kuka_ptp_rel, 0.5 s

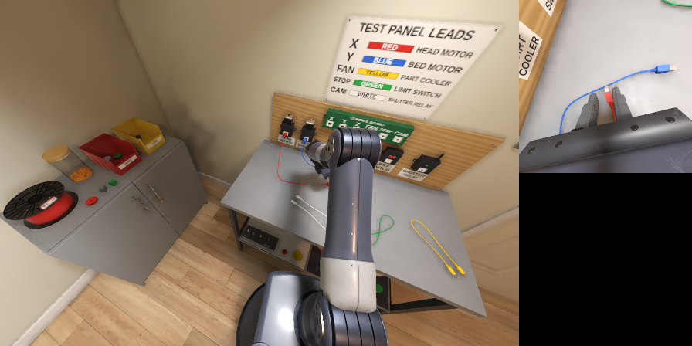R joints -8 60 65 -43 57 107, 650 -41 870, 17 -55 -82, -96 -29 0, 26. Torso joints 514. Base. Camera 17 173 1537, 64 16 -75, 25 -97 0

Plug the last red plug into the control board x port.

PTP_REL {A1 0.29, A2 3.19, A3 -0.76, A4 -0.97, A5 -2.12, A6 1.47}
